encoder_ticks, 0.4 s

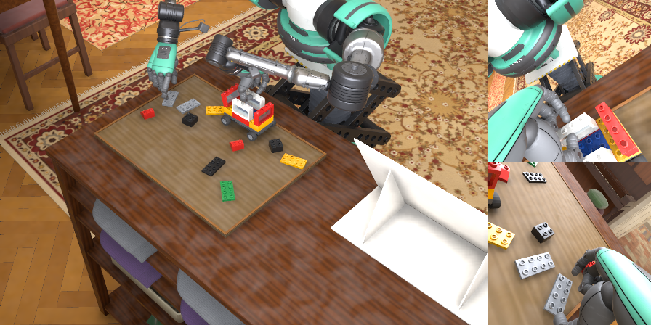R joints 112 54 -92 116 80 -56 23, 537 -84 863, 1 0 -100, 74 67 1, 40, tips 15 9 117, 15 85 117, 6 44 74, -10 40 66, -21 39 60. L joints 121 45 -94 105 137 -104 -102, 395 137 913, 0 3 -100, 98 21 0, 10, tips 18 -29 107, 18 -63 108, 7 -45 63, -10 -42 56, -22 -42 51. Torso joints 126. Base. Camera 1163 1217 1969, -40 -59 -70, -82 57 -1
3327,2664,1000,3365,2955,1414,2314,40,15,9,117,15,85,117,6,44,74,-10,40,66,-21,39,60,3422,2562,976,3248,3602,861,892,10,18,-29,107,18,-63,108,7,-45,63,-10,-42,56,-22,-42,51,126,0,0,2048

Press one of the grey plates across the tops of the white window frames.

3327,2664,999,3365,2955,1414,2314,40,14,10,116,15,85,117,6,44,74,-10,40,66,-21,39,59,3427,2555,984,3240,3610,854,898,4,18,-34,106,18,-60,108,6,-43,74,-10,-40,66,-21,-39,60,126,0,0,2048
